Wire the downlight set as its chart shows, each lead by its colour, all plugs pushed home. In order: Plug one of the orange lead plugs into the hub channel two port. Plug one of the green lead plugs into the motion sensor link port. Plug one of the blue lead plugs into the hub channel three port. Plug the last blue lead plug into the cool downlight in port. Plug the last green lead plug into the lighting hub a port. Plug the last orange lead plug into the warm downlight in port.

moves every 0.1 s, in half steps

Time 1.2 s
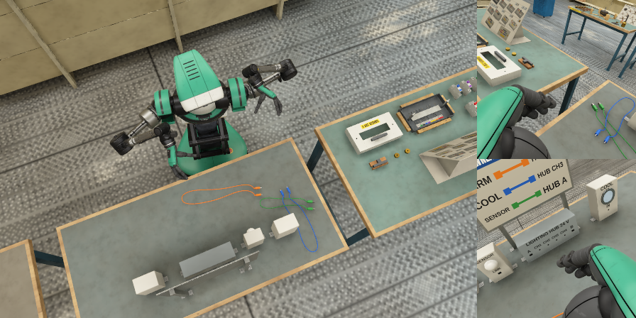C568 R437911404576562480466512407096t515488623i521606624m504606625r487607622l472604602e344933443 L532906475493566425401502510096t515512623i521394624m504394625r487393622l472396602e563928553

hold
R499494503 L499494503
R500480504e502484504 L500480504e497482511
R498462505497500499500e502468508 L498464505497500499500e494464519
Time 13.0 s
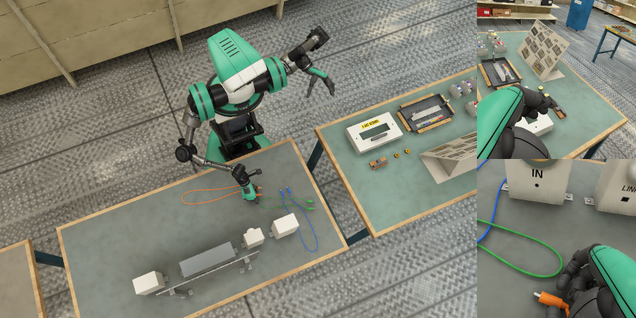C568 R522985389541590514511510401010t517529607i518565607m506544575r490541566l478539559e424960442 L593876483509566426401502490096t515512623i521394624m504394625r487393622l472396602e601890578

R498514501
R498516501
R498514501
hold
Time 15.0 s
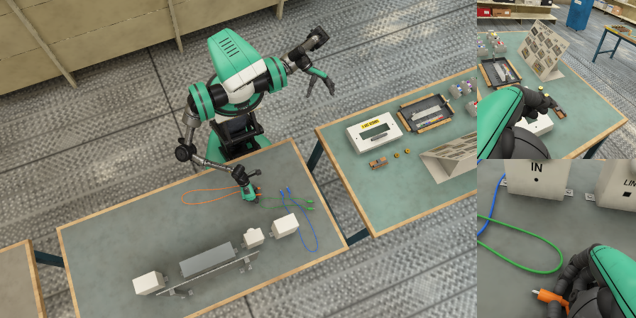C568 R521987389541590514511510401001t519534606i519556608m506544568r490540560l479540554e424961443 L593876483509566426401502490096t515512623i521394624m504394625r487393622l472396602e601890578

R500478500t500508497i501492496m500500497r500501498l500501498
R500464500t500505498i501494497m500500497r500501498l500501498
R500458500t500503498i501496498
R500456500r499501499
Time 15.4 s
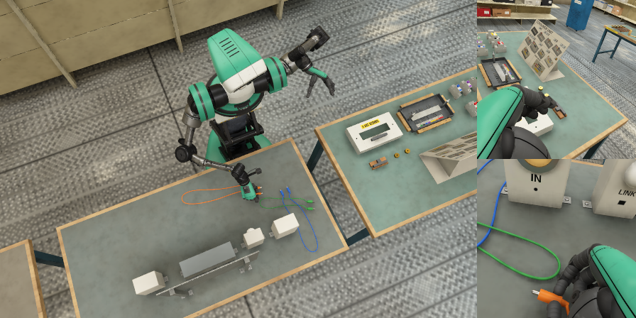C568 R521981389541590514511510401001t518534606i519556608m506544564r490541558l478541552e424960442 L593876483509566426401502490096t515512623i521394624m504394625r487393622l472396602e601890578

R500464500
R500480500m500500501
hold
hold
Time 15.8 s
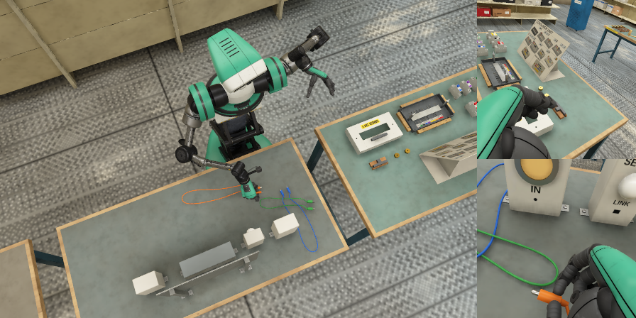C568 R521976389541590514511510401001t518534606i519556608m506544565r490542557l478541552e425959440 L593876483509566426401502490096t515512623i521394624m504394625r487393622l472396602e601890578

R500500500
R494496489500506500500
R478488466499520503500
R462482445497532504500
R451480437496538505500
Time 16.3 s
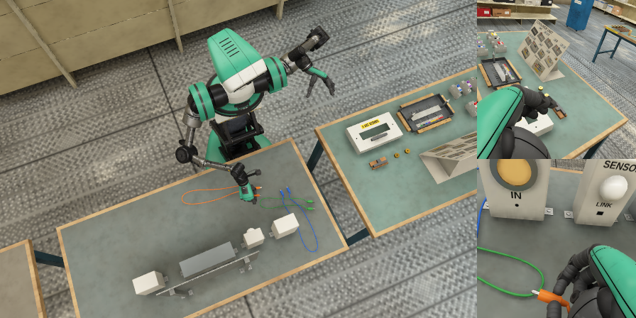C568 R518974383541591508499509400001t519534606i519556608m506544565r490542557l478541552e425958439 L593876483509566426401502490096t515512623i521394624m504394625r487393622l472396602e601890578

R443482435496538505500e495484487
R437482436496536505500t500504498l501500501
R432482436496536505500t500503499
R429484438497538504500
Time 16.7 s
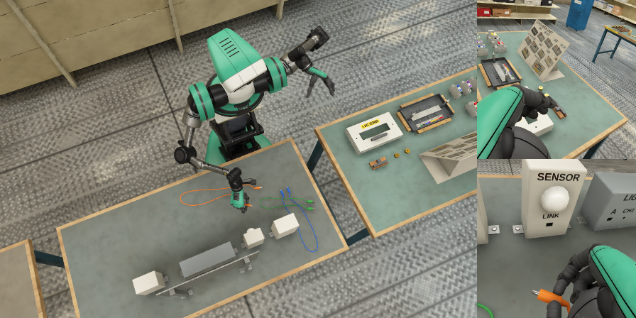C568 R505971369539592495473506404001t519534606i519556608m506544565r490542558l479541553e424955437 L593876483509566426401502490096t515512623i521394624m504394625r487393622l472396602e601890578

R424486438496538505500
R418488439496536505500
R417490442496536505500t500504498e483484493
R416494443496536502500e483484493
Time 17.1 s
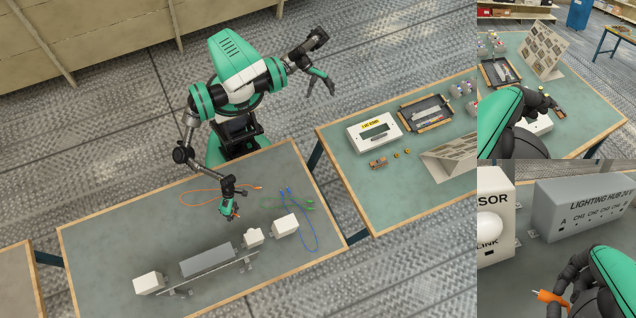C568 R488968356534593483449503414001t519534607i519556608m506544565r490542558l479541553e421953436 L593876483509566426401502490096t515512623i521394624m504394625r487393622l472396602e601890578

R415498445496536502500
R415500450496536502500
R416502452495536503500
R416508456496538502500
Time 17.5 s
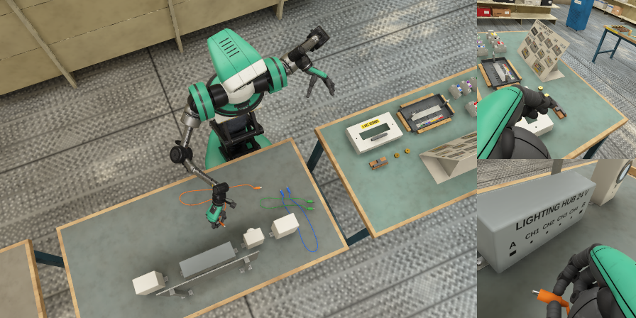C568 R470968345528592473429501430001t519534606i519556608m506544565r490542558l479541553e419951435 L593876483509566426401502490096t515512623i521394624m504394625r487393622l472396602e601890578

R420512460496538502500m500501499l500500499
R426518467496538500500e498494496
R431524473497536499500t501505498i501495497r500501499
R439530478497536499500t500504498i500496497m500500499
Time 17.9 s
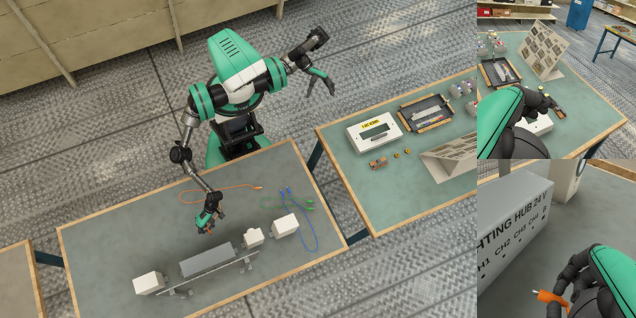C568 R454972337520592465413500451001t519534606i519556608m506545564r490542557l478541552e419949434 L593876483509566426401502490096t515512623i521394624m504394625r487393622l472396602e601890578

R455528488498530501500i500496498
R477516494500518500500
R493504499500506500500
Rm500500501
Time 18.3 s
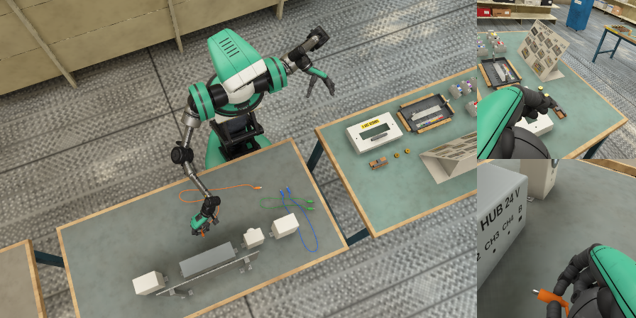C568 R448976335515591462407500464001t519534606i518556608m506545564r490543557l478541552e421950434 L593876483509566426401502490096t515512623i521394624m504394625r487393622l472396602e601890578

Rr500499501
Rl500500501
R506500490
R515504467500496500500
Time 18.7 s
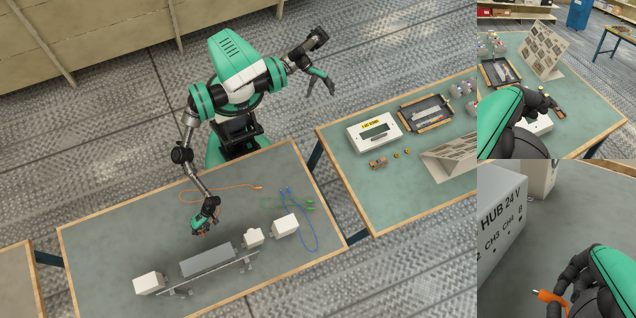C568 R448976335514591462407500464001t519534606i518556608m506545564r490542558l478541552e421950434 L593876483509566426401502490096t515512623i521394624m504394625r487393622l472396602e601890578

R522506452497492499500
R524506447497492499500l501500500
R521504455t501505498i501495497r500501499
R512502476m500500499l501500499
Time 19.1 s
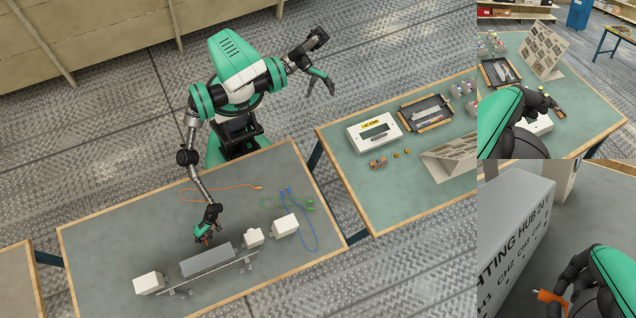C568 R453977325517591462408500460001t519534606i518556608m506545564r490542558l478541553e430947429 L593876483509566426401502490096t515512623i521394624m504394625r487393622l472396602e601890578

R503500494498498501500t501506497i501494496r500501498l500500499
hold
Rt500503499i501496498
Rr500500501
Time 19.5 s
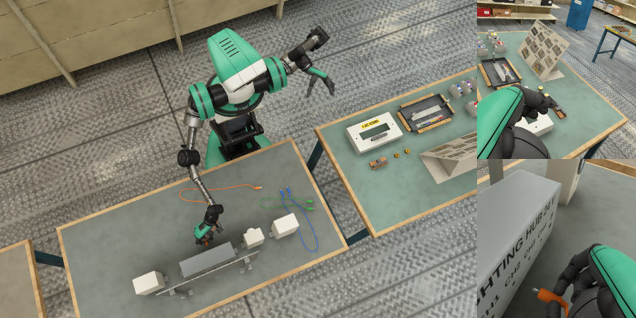C568 R453977324517591462409499459001t519534606i519556608m506545563r490543556l478541551e430947429 L593876483509566426401502490096t515512623i521394624m504394625r487393622l472396602e601890578

Rm500500501
R503500492502498499500t500504498l501500501
R508500477503494501500
R512500471503492501500
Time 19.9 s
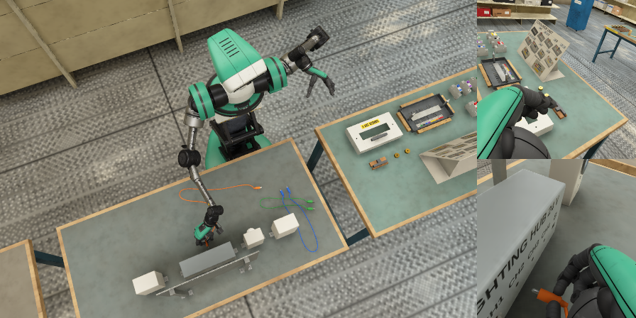C568 R454977322517591463409500458001t519534607i519556608m506545564r490543557l479541552e432945427 L593876483509566426401502490096t515512623i521394624m504394625r487393622l472396602e601890578

R509500482r500499500
Rt500505498
Rt500504498
hold
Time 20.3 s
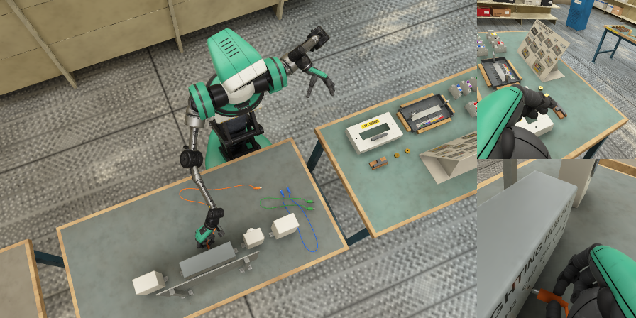C568 R455977320518592464410500456001t519534607i519556608m506545564r490542558l479541552e434944426 L593876483509566426401502490096t515512623i521394624m504394625r487393622l472396602e601890578

hold
R500500496
R501500493497504499500
R503498492
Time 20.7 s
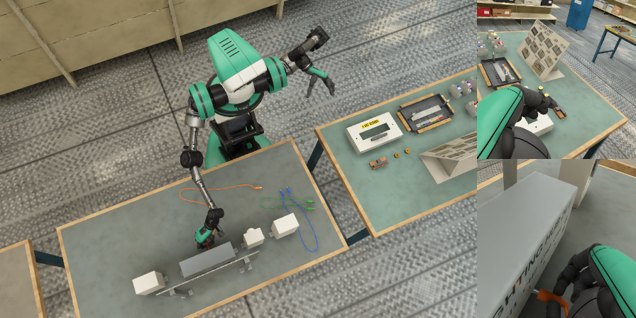C568 R455978319518591463410500457001t519534607i519556608m506545564r490542558l479541552e435944426 L593876483509566426401502490096t515512623i521394624m504394625r487393622l472396602e601890578

R503498492
R503498492
R503500494
hold
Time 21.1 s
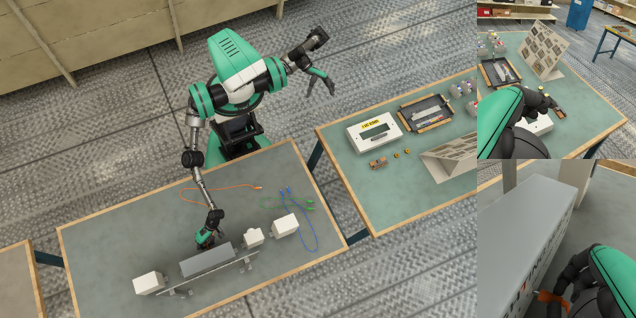C568 R455977318517591463409500457001t518534606i519556608m506545564r490542558l479541552e436942425 L593876483509566426401502490096t515512623i521394624m504394625r487393622l472396602e601890578

Rt501505498i501495497r500501499l500500499
Rt501506497i501494496m500500499
Rt501507497
Rt501506497i501494497r500500499
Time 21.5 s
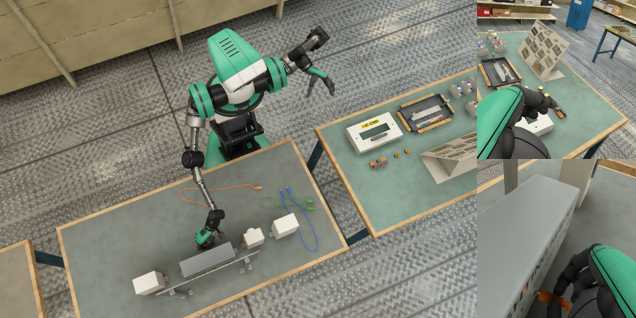C568 R456977317517591462410500457001t518534607i519556608m506545564r490543557l478541551e437942425 L593876483509566426401502490096t515512623i521394624m504394625r487393622l472396602e601890578

Rt502509495i502492495
R503502496t502515492i503486491m500500501r499500500l500500501
R503504494t503521487i504481486
R506502490m500500499l500501500
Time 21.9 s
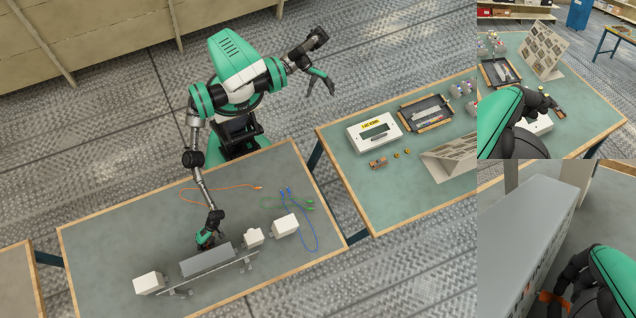C568 R456978317518591462410500457001t518534606i519556608m506545564r489543557l478541552e437942425 L593876483509566426401502490096t515512623i521394624m504394625r487393622l472396602e601890578

R508500489t504522487i505480486r500500499
R509500486
R510500485t504522486
R511500483
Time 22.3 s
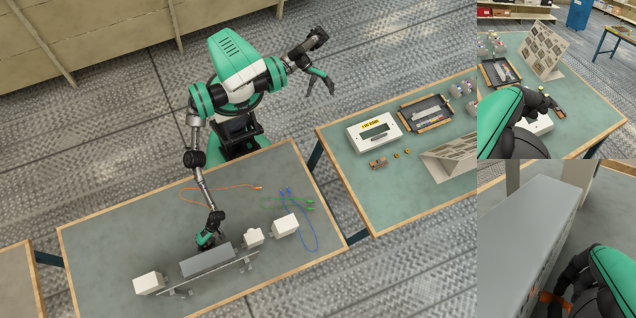C568 R456978316517591463409500458001t517534607i519556608m506545563r490543556l478542551e439941424 L593876484509566426401502490096t515512623i521394624m504394625r487393622l472396602e601890578

R514498484
R513498486
hold
hold
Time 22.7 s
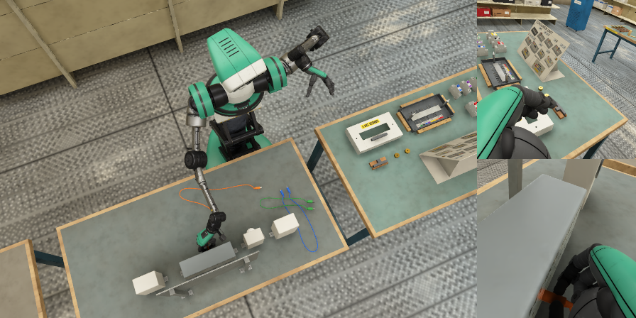C568 R457978315517591463409500458000t516535606i518556609m506545563r490543556l478542551e441940423 L593876484509566426401502490096t515512623i521394624m504394625r487393622l472396602e601890577

R504498495
R499498498500498500500t505516491i504484489
Rt501506498i501494497
Rt500499500i500501500
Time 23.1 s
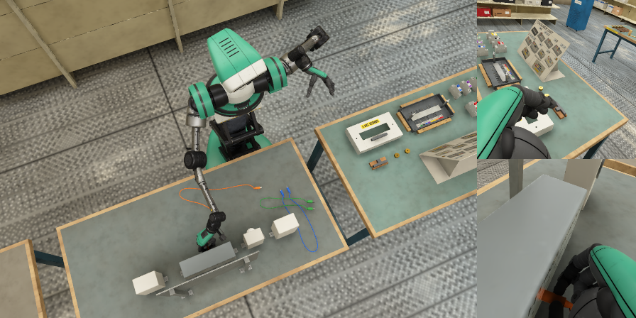C568 R457978315517591463410500457001t516535606i518556609m506545563r490543556l478542551e440940423 L593876483509566426401502490096t515512623i521394624m504394625r487393622l472396602e601890578

R502498499
Rt500498500i500502500
R500502500t500497501i500503500
Rt500495501i499506499m500500502r500499501l500499501
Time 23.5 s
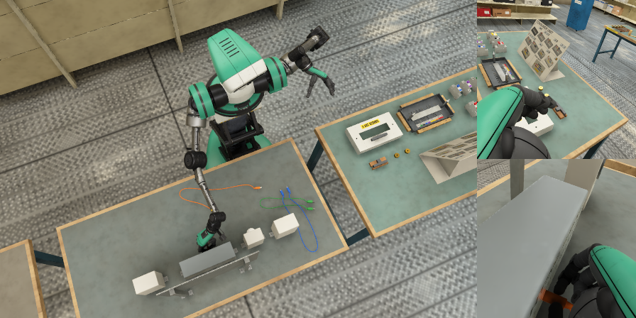C568 R457978314518591463410500457004t516533606i518559609m506545563r490543556l478542551e440940423 L593876483509566426401502490096t515512623i521394624m504394625r487393622l472396602e601890578

Rt501497500m500499506r500499504
Rt501500499l500499503
Rm500500506r500499507l501498506
R498496501m500500506
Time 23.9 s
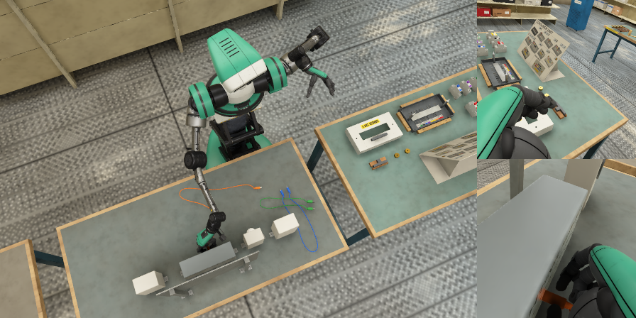C568 R457978315517591463410500457008t517531606i518564608m506544569r490541561l478540555e440940423 L593876483509566426401502490096t515512623i521394624m504394625r487393622l472396602e601890578

R495484507i500499500r500499504l500500503
R490468519l500500502
R479456547r500500501l501500501e438520519
R468452576m500500501r500500501
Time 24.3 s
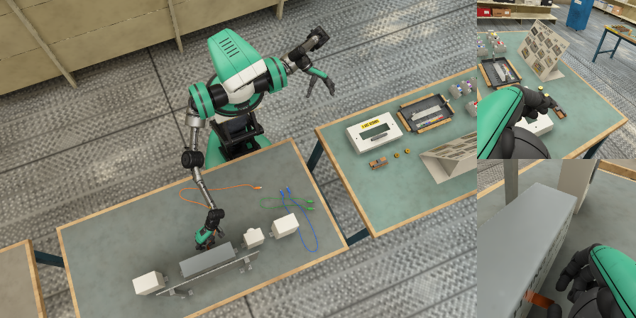C568 R455972319517591462410500457007t517531606i518563608m506544573r490540565l478540559e434942425 L593876483509566426401502490096t515512623i521394624m504394625r487393622l472396602e601890578

R461452593l501500501
R462452590
R476468558
R492488523
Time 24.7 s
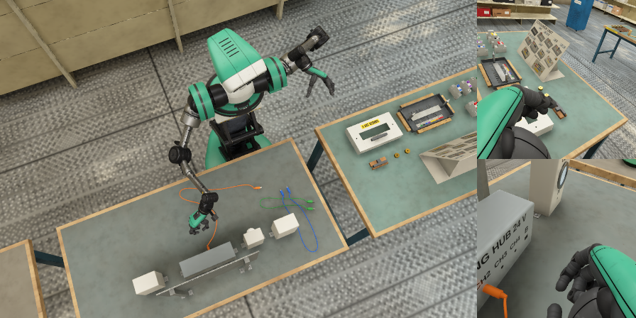C568 R448963336517591462410499457007t517531606i518563608m507543574r490540566l479539560e418947433 L593876483509566426401502490096t515512623i521394624m504394625r487393622l472396602e601890577

hold
hold
hold
hold
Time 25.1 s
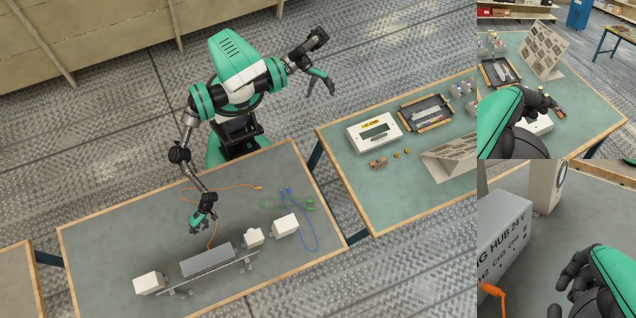C568 R448964336517591463410500457007t517531606i518563608m507543574r490540566l479539560e418947433 L593876483509566426401502490096t515512623i521394624m504394625r487393622l472396602e601890577

B501500496
B504498485
B508496468
B511494452
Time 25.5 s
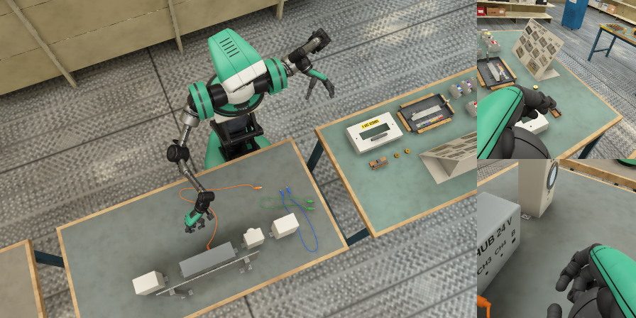C568 R440963337516591462408499461007t517531606i518563608m507543574r490540566l479539560e414947435 L592876478505566425400502494096t515512623i521394624m504394625r487393622l472396602e603890571

B514493440
B516492432
B517491428
B516491430
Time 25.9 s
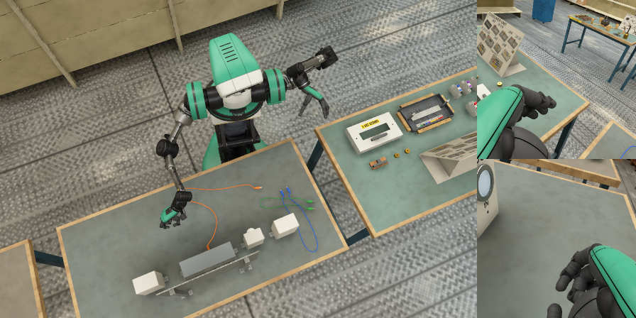C568 R406963342508591460402500479007t517531606i518563608m507543574r490540566l479539560e399947443 L581876452491566426401502513096t515512623i521394624m504394625r487393622l472396602e610890542

B515492437
B512494447
B509495461
B505497479
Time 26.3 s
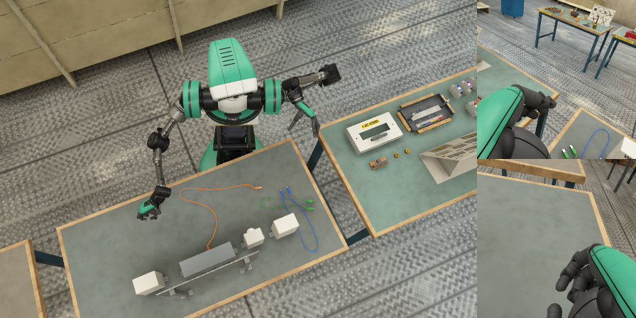C568 R378964351502591459400500494007t517531606i518563608m507543574r490540566l479539560e387947453 L569876433480567428404502528096t515512623i521394624m504394625r487393622l472396602e611890518

hold
hold
hold
hold
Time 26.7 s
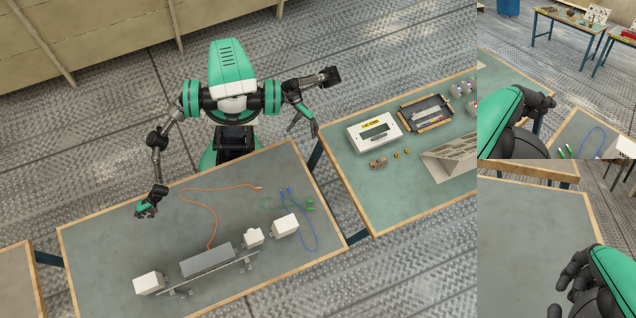C568 R377963352502591459400500495007t517531606i518563608m507543574r490540566l479539560e386947453 L568876432479566428404502529096t515512623i521394624m504394625r487393622l472396602e611890516

hold
hold
Li499500500m500508500r500503501
Li497500500m500530494r500525500l501510505
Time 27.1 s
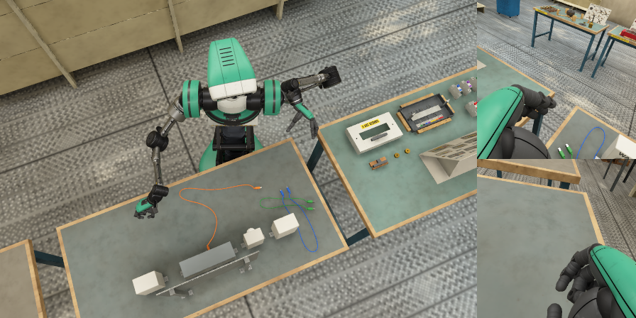C568 R377964352502591459400500495007t517531606i518563608m507543574r490540566l479539560e386947453 L568876432479566428404502529096t515512623i521394624m504396625r487394622l472396602e611890516

Li495500500m501553474r501555484l504540505
Li495500500m502550454r502558458l507562483
Lm502528458r502536448l506550456
Lr501511463l503522457
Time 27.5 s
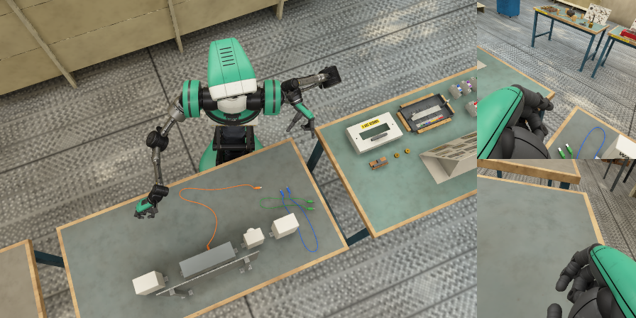C568 R377963352502591459400500495007t517531606i518563608m507543574r490540566l479539560e386947453 L568876432479566428404502529072t515512623i515395624m506455582r489459582l478459586e611890516

Ll500502475
Ll500500494
Ll501500498
Lm500500499l501500498
hold
Lt500499500i500504501
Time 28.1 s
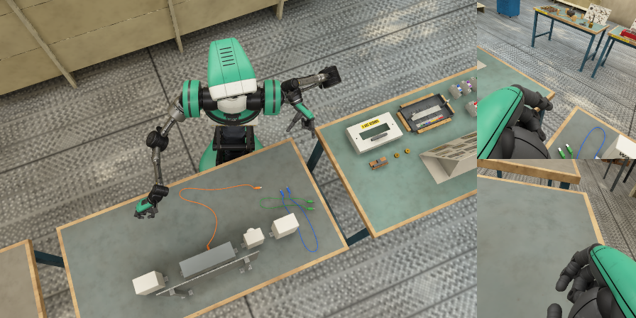C568 R377963352502591459400500495007t517531606i518563608m507543574r490540566l479539560e386947453 L568876432479566428404502529072t515512623i515395624m506456574r490460567l479461560e611890516

L515508472505508497500t500494502i500512502e497500508
L533520433513518495500t500489501i500517501e499498498
L547532410520524494500t500485501i500514501e506502477
L552536401521526493500i500511500
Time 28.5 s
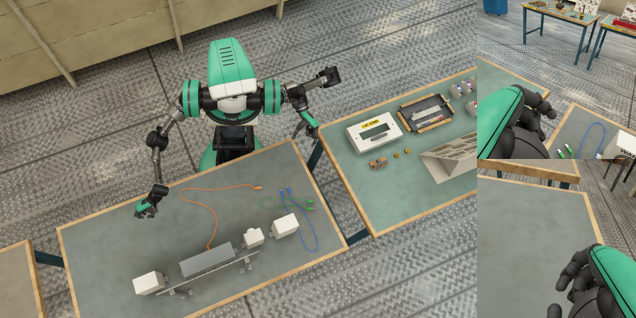C568 R377963352502591459400500495007t517531606i518563608m507543574r490540566l479539560e386947453 L573879422474573436408501539052t515501625i515412625m506456574r490460567l479461560e612890515

L553540402519526492500t500490500i500512500
L551542403519528492500t500489500i500511500
L551544408520530494500t500489500i500512500
L552548409520530494500t500490500i500511500
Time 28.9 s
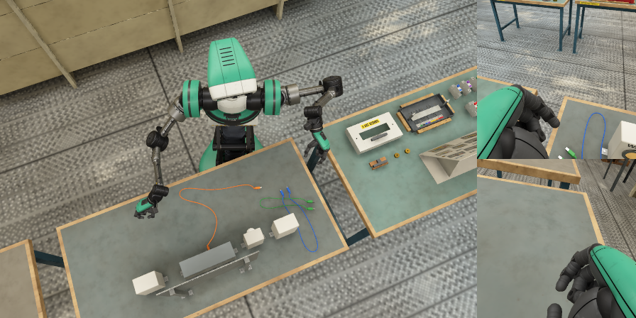C568 R377963352502591459400500495007t517531606i518563608m507543574r490540566l479539560e386947453 L583888403466582454418498557032t515487625i515426626m506456574r490460567l479461560e615894502

L553554411518530495500t500491500i500506500
L554562413516532496500t500491500i500504500
L553570420514534497500t500497500i500503500
L550574428514536497500t501490498i502513497m500500499r500500498l500499498
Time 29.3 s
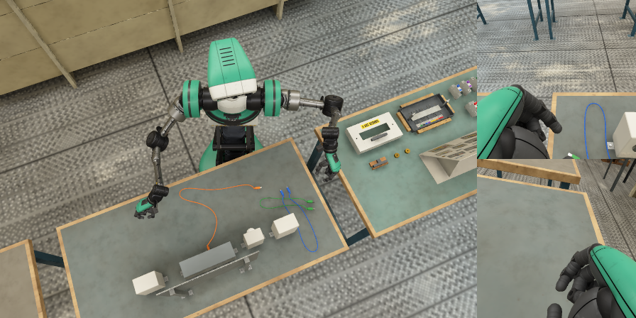C568 R377964352502591459400500495007t517531606i518563608m507543574r490540566l479539560e386947453 L593901386459587474433491574018t515478625i515433626m506456574r490460567l479461560e615909483

L546578437512536498500t500497500i500501500m500500501r501500500l500499500
L544586445511536499500t500495499i500503499m500501500r501500500l500499500
L540594456506538499500t499500501i499494501m500500501r500500501l500500501
L537602467503538501500
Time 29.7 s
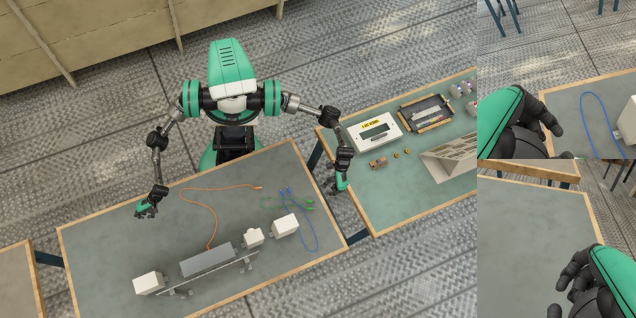C568 R377963352502591459400500495007t517531606i518563608m507543574r490540566l479539560e386947453 L602918375455589493456485588010t515472624i516437625m506457574r490460566l479460560e612917473

L532606479501538502500
L526608489496536502500
L521608500494534501500
L515610508491534500500
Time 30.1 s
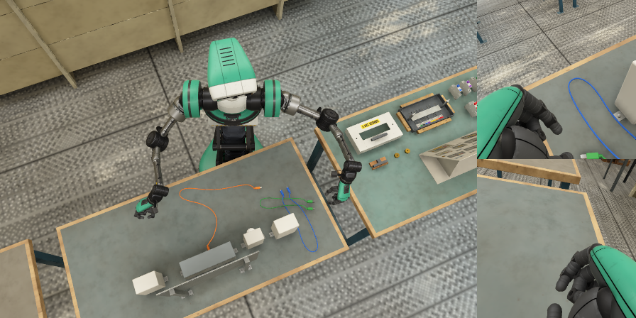C568 R377963352502591459400500495007t517531606i518563608m507543574r490540566l479539560e386947453 L607940373453588504481486597013t515473625i515434625m506456575r490460566l478461560e611923473

L510608515489532501500
L505608522488530502500
L501606529485528501500e502526533
L499604532485526501500
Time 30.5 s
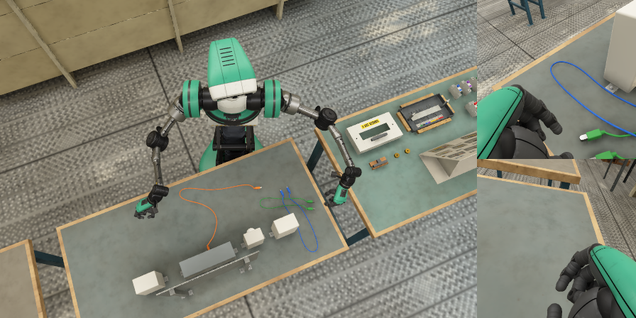C568 R377963352502591459400500495007t517531606i518563608m507543574r490540566l479539560e386947453 L608963377453588506503495600013t515473625i515434625m506456575r490460566l478461560e611930478

L500574525488518499500
L499534512
hold
L497500499500500500500
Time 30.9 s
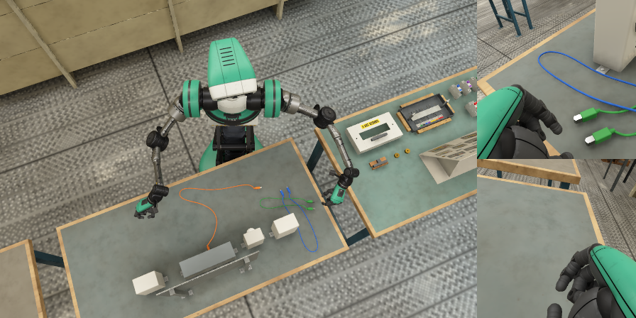C568 R377963352502591459400500495007t517531606i518563608m507543574r490540566l479539560e386947453 L608972380454588505511500599013t515473625i515434625m506456575r490460566l478461560e610933481

Lt500498500i500501500
L482506500498498501500
L460514501496494502500
L445522502496492500500
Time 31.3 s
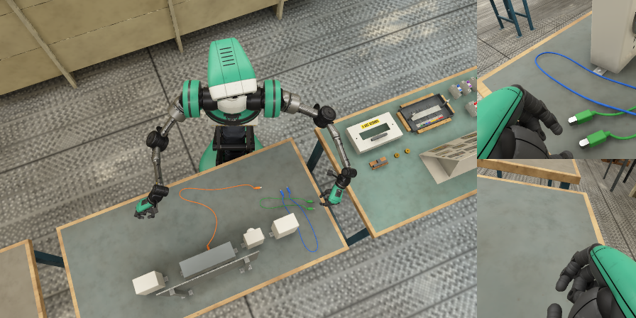C568 R377963352502591459400500495007t517531606i518563608m507543574r490540566l479539560e386947453 L605974380453588503509501600011t515471625i516435625m506456575r490460566l478461560e611933483

L440522502496492500500
L451524501496494500500
L467526502
L485518501
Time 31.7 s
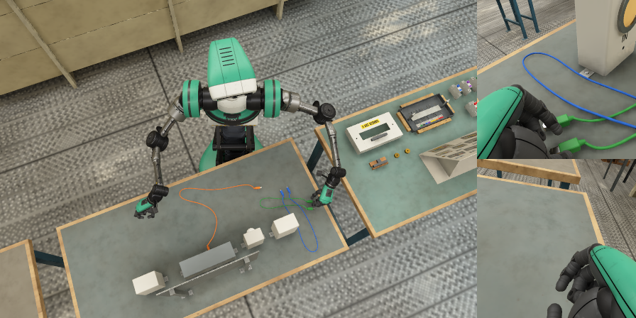C568 R377963352502591459400500495007t517531606i518563608m507543574r490540566l479539560e386947453 L595979380453588499505504600011t515471625i516435625m506456575r490460566l478461560e611934488

L494508501
hold
L500500500
hold
L503504501
